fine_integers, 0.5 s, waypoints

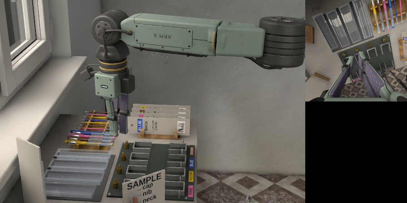R 701 341 129, -1 -1 -100, -16 -99 1, 12. Base. Camera 314 1298 633, 27 -88 -39, -96 -30 0
70074,34130,12905,31213,-2465,-146,1166,0,0,0

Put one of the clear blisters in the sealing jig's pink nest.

74934,43611,7919,31245,3005,-60,1167,0,1,0
